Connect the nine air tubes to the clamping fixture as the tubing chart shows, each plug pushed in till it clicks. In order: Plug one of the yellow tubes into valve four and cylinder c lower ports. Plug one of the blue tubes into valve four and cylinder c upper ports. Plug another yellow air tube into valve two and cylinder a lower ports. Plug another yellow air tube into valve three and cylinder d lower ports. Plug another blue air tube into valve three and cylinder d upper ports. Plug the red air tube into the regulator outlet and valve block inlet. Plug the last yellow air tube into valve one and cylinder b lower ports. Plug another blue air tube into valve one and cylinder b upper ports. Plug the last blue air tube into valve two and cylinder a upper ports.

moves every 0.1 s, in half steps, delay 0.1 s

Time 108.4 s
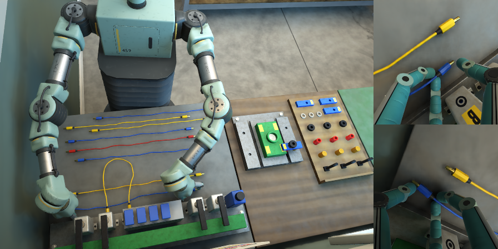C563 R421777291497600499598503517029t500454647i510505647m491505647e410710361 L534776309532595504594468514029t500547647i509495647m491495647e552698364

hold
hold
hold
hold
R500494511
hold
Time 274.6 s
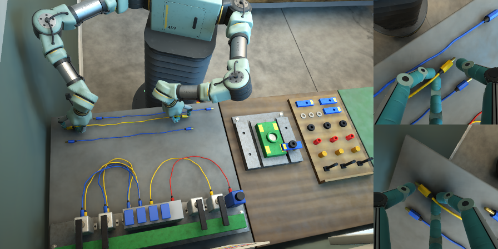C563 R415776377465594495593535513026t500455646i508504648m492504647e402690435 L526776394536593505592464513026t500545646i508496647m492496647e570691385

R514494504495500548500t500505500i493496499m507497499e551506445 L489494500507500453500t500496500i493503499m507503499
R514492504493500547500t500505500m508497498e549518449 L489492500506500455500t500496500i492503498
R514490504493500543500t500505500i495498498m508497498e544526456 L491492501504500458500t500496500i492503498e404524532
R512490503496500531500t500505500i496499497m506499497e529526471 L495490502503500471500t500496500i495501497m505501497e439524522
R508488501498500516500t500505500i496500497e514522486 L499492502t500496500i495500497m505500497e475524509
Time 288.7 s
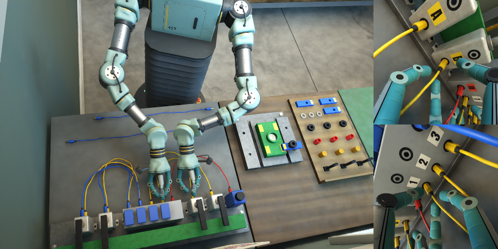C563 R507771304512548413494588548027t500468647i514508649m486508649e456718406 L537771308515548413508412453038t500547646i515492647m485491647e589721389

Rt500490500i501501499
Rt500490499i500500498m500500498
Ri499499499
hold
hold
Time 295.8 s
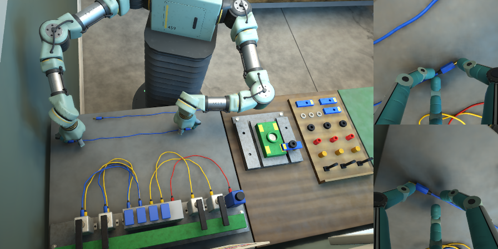C563 R418775361497600500599503516038t500453646i515508647m485509646e408695429 L531777379504600500599496514029t500548646i508495647m491495647e598709387

Lt500496503
Lt500496502
Lt500497500
Lt500498497
L501502503t500500496
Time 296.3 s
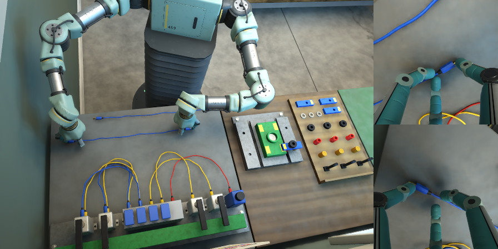C563 R418775361497600500599503516038t500453646i515508647m485509646e408695429 L531776378504600500599496514028t500546649i508494647m491495647e598709387

Lt500502495
Lt500502496
Lt500501498
Lt500500502
hold
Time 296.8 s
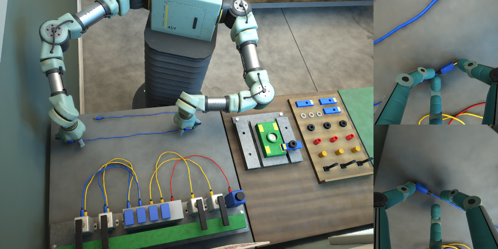C563 R418775361497600500599503516038t500453646i515508647m485509646e408695429 L531777379504600500599496514029t500548643i508494647m491495647e598709387

R501502503 L500496500500500489500t500499503
R497508501 L496496500503500473500t500498503
R496510500 L494496500506500459500t500498504
R496508500 L491496501507500453500t500499502
L493494501505500463500t500501500
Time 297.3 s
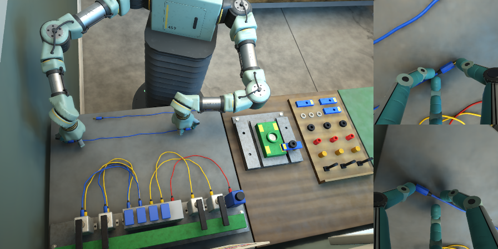C563 R418776361497600500599503516038t500453646i515508647m485509646e408696429 L530777378515599502598485514028t500546648i508494647m491495647e590706385

Rt500500501 Lt500501498
R505498504 L502496501499500491500
Rt500501501
hold
Rt500502500
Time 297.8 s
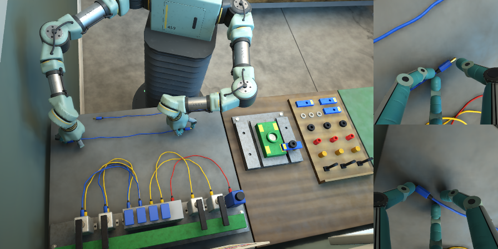C563 R418777361497600500599503516039t500453647i515508647m485509646e408697428 L530776378532595504594468513028t500547647i508494647m491495647e579701384

Rt500501499
hold
R501498503t500500498 L501498503
R501498503t500499499
Rt500498499
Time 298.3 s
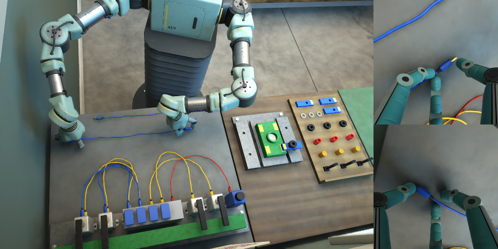C563 R418777361497600500599503516038t500454646i515508647m485509646e408697428 L530776378532595504594468513028t500547647i508495647m491495647e579701384

Rt500498501
hold
Rt500500501 L501498503
Rt500501501
Ri494497500m507496500
Rt500502501 L503498503
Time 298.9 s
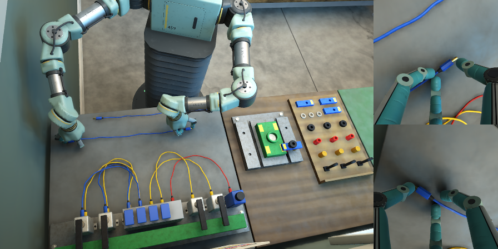C563 R417777361497600500599503516039t500453646i515508647m485509646e408697429 L530776378532595504594468513028t500547647i508495647m491495647e579701384

hold
Rt500502500
Rt500501499
R503498503
Rt500499498
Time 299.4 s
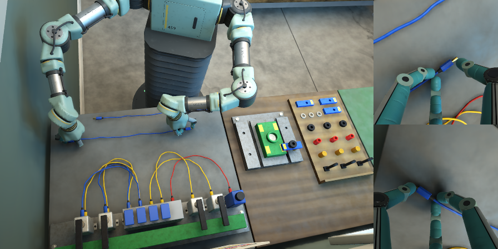C563 R417777361497600500599503516028t500454647i509506647m492505646e408697429 L530776379532595504594468513028t500547647i508495647m491495647e579701384

Rt500498499
Rt500498499
Rt500499501
hold
hold
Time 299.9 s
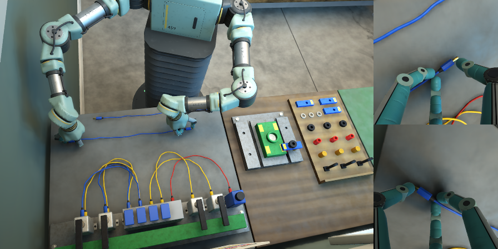C563 R417777361497600500599503516029t500452645i509505647m492505646e408697429 L530776379532595504594468513028t500547647i508495647m491495647e579701384

Rt500501501
Rt500502501
Rt500503501
R504496502
Rt500502499
Rt500501499
Rt500499498
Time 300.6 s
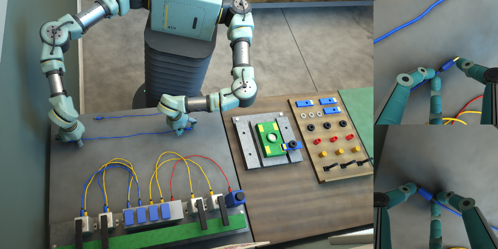C563 R417777361497600500599503516028t500455647i509505647m492505646e408697429 L530776379532595504594468513028t500547647i508495647m491495647e579701384

Rt500497498
Rt500496499
Rt500498501
R503496503499500502500e507496494
R505494504496500514500t500501501
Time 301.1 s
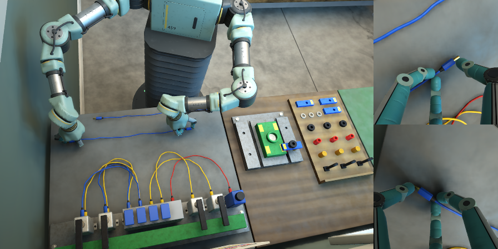C563 R418777361497600500599503516030t500452645i509505647m492505646e408697428 L530776379532595504594468513028t500547647i508495647m491495647e579701384

R507494503495500528500
R510492502494500541500
R510494502493500547500
R508494501493500538500
L502498501
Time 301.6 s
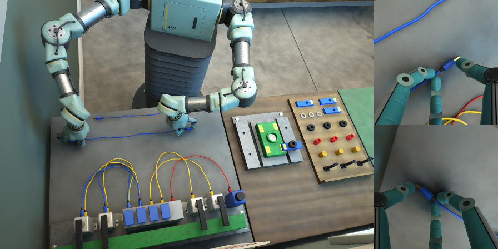C563 R418776361478597497596522515029t500453646i509505647m492505646e411693426 L530776379532595504594468513028t500547647i508495647m491495647e579701384

hold
R501496503
hold
hold
hold
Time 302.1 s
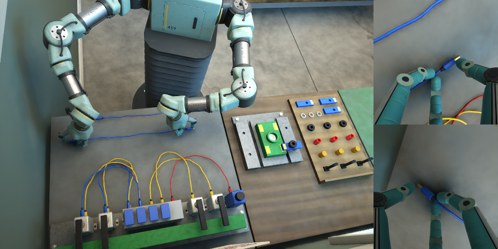C563 R418776361469595495594532515029t500453646i509505647m492505646e412692425 L530776378532595504594468513028t500547647i508495647m491495647e579701384

R507496503498500516500t500505500i495497500m504498500 L499496502502500484500t500495500i495504500m505503500
R511496505495500533500 L496496500505500467500e420494506
R516494504494500545500i495497499m504497500 L491496501508500456500t500495500i495504500
R514494504493500547500t500505500i493496498m506497499e552508459 L491494501507500453500t500495500i493504499m507503499
R514492504493500547500t500505500i492496498m507497499e550512464 L491492501506500455500t500495500m507503499
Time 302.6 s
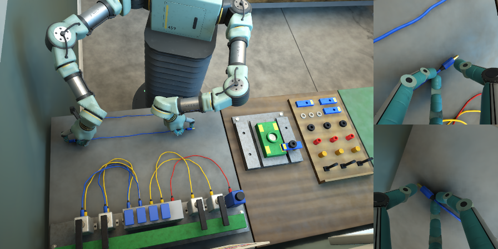C563 R419776361456589493588545514025t500457646i508504648m492503648e416691422 L529776378545589506588455512022t500542647i506497648m493497648e569700385

R513490505493500543500i496499498m508497498e544524468 L491490501504500458500t500495500
R511490505494500530500t500505500m504499498e531522478 L496490500503500471500t500495500
R506490502t500505500e515518489 Lt500495500
Rt500505500m503500498e507514494 L502492501t500495500
Rt500505500 Lt500495500
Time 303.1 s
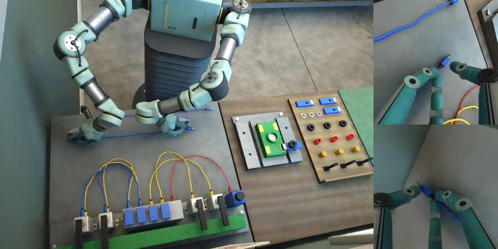C563 R420775362434575489574567511019t500464646i509502649m493502648e423693416 L528775378566574509574433510015t500535647i506499650m494499649e550699389

Rt500505500 Lt500494500
Rt500505500 Lt500494500
Rt500505500 Lt500494500
Rt500505500 Lt500494500
R503496503t500505500 Lt500494500
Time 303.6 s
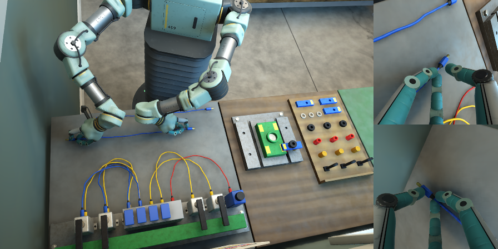C563 R420774361434574489573567511014t500471646i509503648m493502648e423694416 L528774378566574509573433510009t500526647i505499649m494499649e550699389

Rt500505500 L503498503t500494500
Rt500505500 Lt500494500
Rt500505500 L503496503t500494500
R504490502t500502499i492498496m507497496 L501490503t500494500
R504480502t500507497i485494492m514493492 L501482503499500502500t500494500
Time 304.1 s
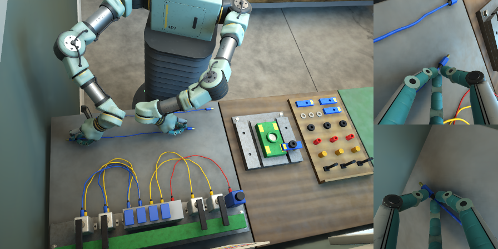C563 R420774362434574489574567511010t500478647i509503648m493503648e423693417 L528774378566574509573433510003t500517647i505499649m494499649e550699389

R506468502502500494500t500511495i479490488m520490488 L499470502498500506500t500494500
R507456503503500488500t500512495i478490486m521490486 L499458502497500512500t500494500
R507448503503500482500m521492487 L497450501497500518500t500494499i494501497m506501497
R507446503502500479500m521493487 L497446501498500521500t500493499
R506458502t500502500i482495491m517495491 L499460502t500497498i496500496m504500496
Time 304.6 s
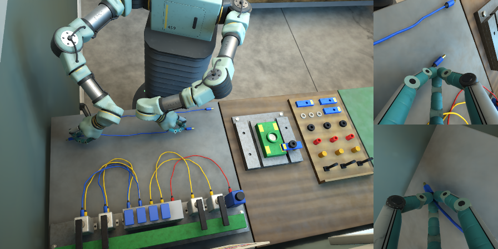C563 R421769362438578490577563512003t500486643i508499648m494499647e421689418 L527769378562578508577437511000t500510648i506498650m494498650e553693388

R506476502501500492500t500498501i487498494m512498495 L499476502499500508500t500497498i496501496m504501496
L501492503
Rt500499501m513498494 Lt500495498i493504495m508504495
Ri485497493m513497493 Lm507504496
Rt500502499i484496492m515496492
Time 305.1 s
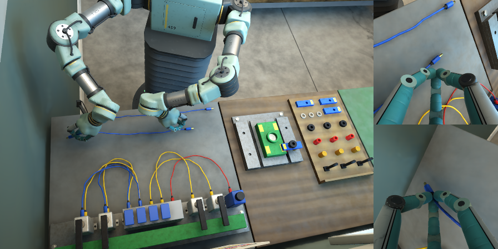C563 R421764362444582491581557513004t500485644i508499648m494499648e418686420 L527764378557582507581443511000t500508647i506497648m494497648e557689387

Rt500503499i483496491m516496492 Li494504496
Rt500504498i482495490m517495490
Ri481495490m518495490 L504498502
Lm506504496
Rt500500501i486497494m513498494
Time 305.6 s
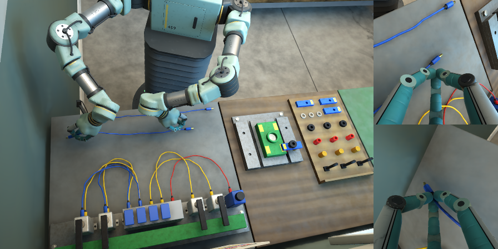C563 R421764362443582491581557513003t500486644i508499648m494499648e418686420 L527764378557582507581442512000t500508647i506497648m494497648e557689387

L504496502
Ri486497493
Ri485497493m514497493 Li494504496
Rt500502499i484496492
Rt500501499i485497493 Lt500505499i505498500m495498500
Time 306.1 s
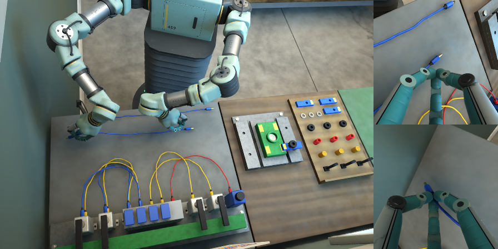C563 R421764362443582491581557513004t500485645i508499649m493499648e418686420 L527764378557582507581442512000t500508647i506497648m494497648e557689387

hold
Li504498500m496498500
Rt500502500i484496492m515496493 Lt500505499i504497500m496497500
Rt500503499i483495491m517495491 Lt500505499i504497500m496497500
Rt500504499i482495490 Lt500505500
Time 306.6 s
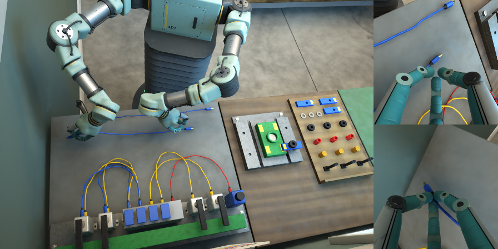C563 R421764362443582491581557513004t500485645i508499649m493499648e418686420 L527764378557582507581442512009t500513646i511494647m489495647e557689387

Rt500501500i485497493m514497493 Lt500507501i503498500m497498500
Lt500508501i502499499
Lt500508501m499499499
Lt500508501
Lt500509501
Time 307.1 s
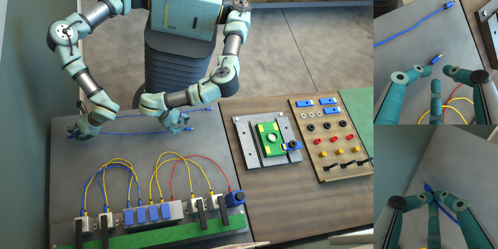C563 R421764362443582491581557513003t500486645i508499649m494499649e418686420 L527764378557582507581442512022t500524646i514492647m485492647e557689387

Lt500509501
Lt500509500
Lt500509500
L503498503501500503500t500509500
L504498502500500511500t500509500
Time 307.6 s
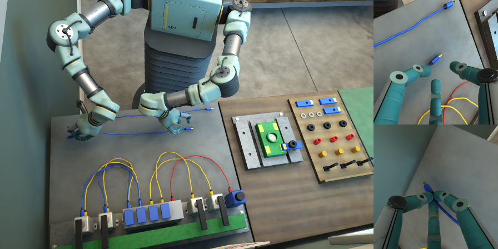C563 R421764362443582491581557513003t500486645i508499649m494499649e418686420 L527764378557582507581442512031t500537647i515492646m485492646e557689387

L506496502498500521500t500507499
L510494502495500533500
L512494503494500541500t500502500e598524484
L516494504494500545500
L517494505493500547500
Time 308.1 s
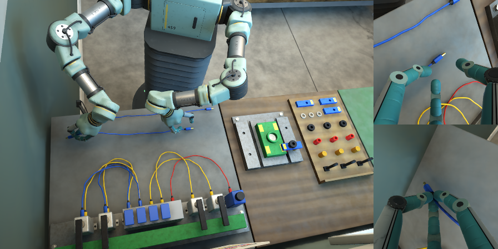C563 R421764362444582491581557513003t500486645i508499649m494499649e418686420 L527764378544590506589456512037t500546646i515492646m485492646e568690385

L520492504493500549500
L520492504493500549500
L520492504496500542500
L516494504496500531500
L512494503499500519500
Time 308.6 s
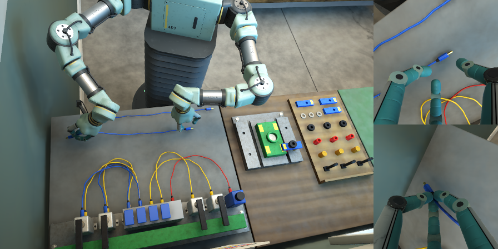C563 R421764362443582491581557513003t500486645i508499649m494499649e418686420 L530763379511599501598489513038t500547647i515492646m485492646e593697385

L506496502
hold
hold
hold
hold
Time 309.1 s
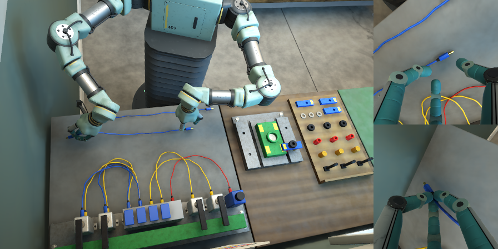C563 R421764362443582491581557513003t500486645i508499649m494499649e418686420 L531763379503600501599497513038t500547647i515492646m485492646e599700386

L499522502
L497546503
L497562503
L497558501498500499500
L499546502
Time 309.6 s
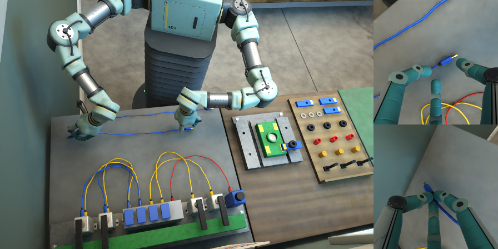C563 R422764362443582491581557513003t500486645i508499649m494499649e418686420 L530770379503600501599497514038t500547647i515492646m485492646e598704387

L501532503e496538505
L501520503e498528504
L501512503
hold
L501502503
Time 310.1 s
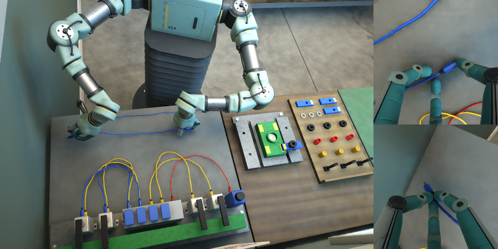C563 R422764362443582491581557513003t500486645i508499649m494499649e418686420 L530776379504600500599496514038t500547647i515492646m485492646e598710387

hold
Lt500499499
Lt500498499
Lt500497499
Lt500497500
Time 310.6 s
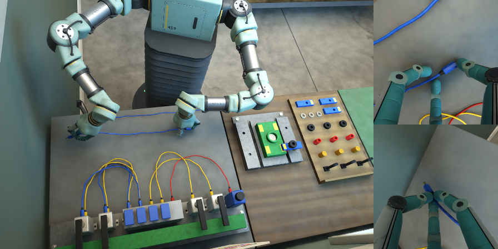C563 R421764362443582491581557513003t500486645i508499649m494499649e418686420 L530777379504600500599496514037t500547646i515492646m485492646e597711387

Lt500499501i494503500m506504500
Lt500501501
Lt500503502
Lt500504502
hold
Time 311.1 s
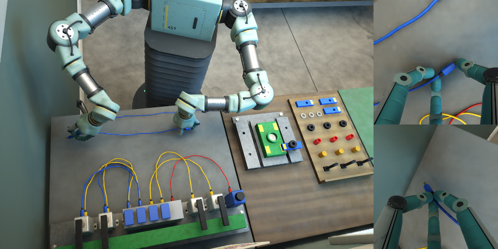C563 R421764362443582491581557513003t500486645i508499649m494499649e418686420 L530777379504600500599496514029t500547647i510494647m491495646e597711387

Lt500502500
Lt500500498
Lt500498496
Lt500497496
Lt500498499
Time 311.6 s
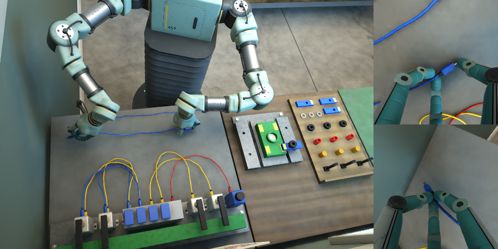C563 R421764362443582491581557513003t500486645i508499649m494499649e418686420 L530777379504600500599496514029t500547645i509495646m491495646e597711387

Lt500500501
Lt500501502
R501496503
Lt500500501
hold
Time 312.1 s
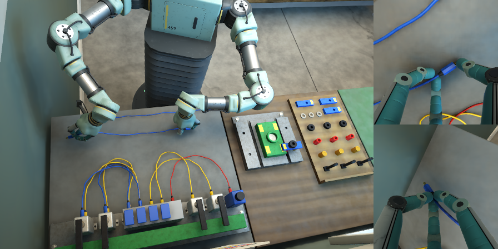C563 R421764362443582491581557513003t500486645i508499649m494499649e418686420 L530777379504600500599496514029t500547646i509495646m491495646e598711387

Lt500499501
hold
L500498500t500499501
hold
hold
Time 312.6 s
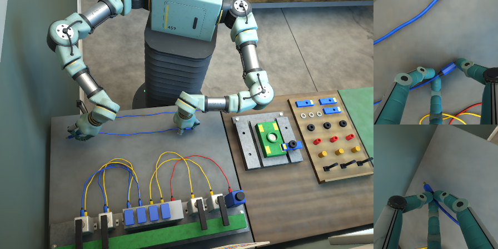C563 R421764362443582491581557513003t500486645i508499649m494499649e418686420 L530777378504600500599496514028t500546647i509495646m491495646e597711387

Lt500500499
Lt500500498
Lt500501497
hold
Lt500501499
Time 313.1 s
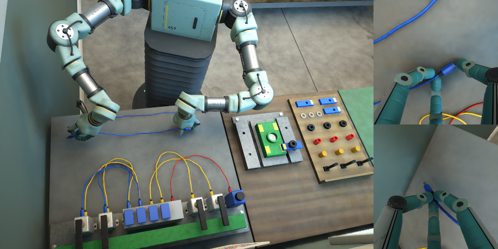C563 R421764362443582491581557513003t500486645i508499649m494499649e418686420 L530777378504600500599496513029t500547645i509495646m491495646e597711387

L501496503502500496500t500500501
L499496502502500484500t500500502
L495494502505500467500
L491494501505500457500
L491494501506500455500
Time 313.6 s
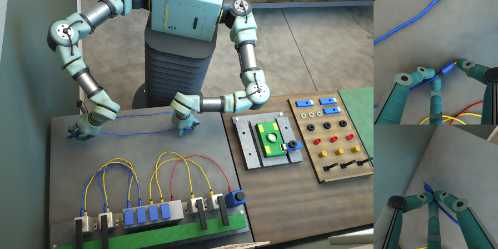C563 R422764362443582491581557513003t500486645i508499649m494499649e418686420 L530777378514599502598485513029t500547646i509495646m491495646e593708386

L496496500502500468500
L499496502501500483500
hold
hold
hold
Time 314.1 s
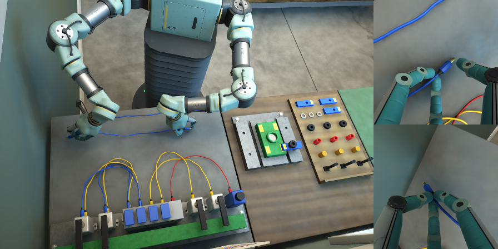C563 R421764362443582491581557513003t500486645i508499649m494499649e418686420 L529776378532595504594468513029t500547646i509495646m491495646e579703385

hold
L499498502501500498500
L497496501502500484500t500495500i496502500m504502500
L493496501504500469500
L489496500505500457500t500495500i496502500m504502500
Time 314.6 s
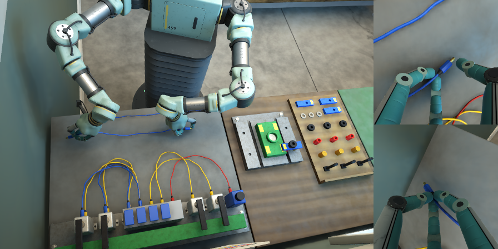C563 R421764362443582491581557513003t500486645i508499649m494499649e418686420 L529776378536593505592464513026t500545647i508495647m492496647e577702385

L488496502507500453500t500495500i494503499m506502499
L489492500507500453500t500495500m506503499
L491490501506500455500t500495500i493503499m507503499
L494490500502500468500t500495500i496501498m504501498
L497490501t500495500i496500498m504500498
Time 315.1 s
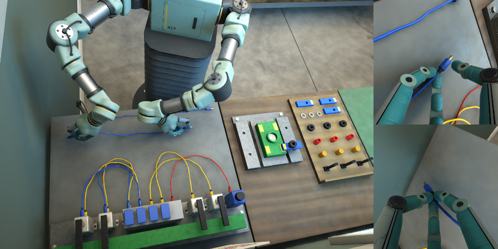C563 R421764362444582491581557513003t500486645i508499649m494499649e418686420 L528775378564576509575435510020t500538647i508497649m492498649e554699388

Lt500495500
Lt500495500
Lt500495500
Lt500495500
Lt500495500
